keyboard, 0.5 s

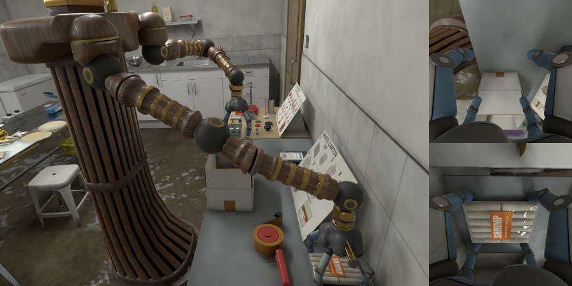R 333 767 614, 0 100 0, -61 0 79, 160, tips 0 -90 179, 89 -1 178, 0 89 178, -89 0 178. L 78 587 1351, -5 97 -26, 81 19 56, 155, tips 0 87 178, 87 0 179, 0 -87 179, -88 0 179. Base. Camera 1544, -3 43 90, 100 7 0

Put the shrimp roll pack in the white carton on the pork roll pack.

R> x29 thumb 0 30 -1 index -46 0 -8 middle 0 -45 -7 ring 44 -1 -7
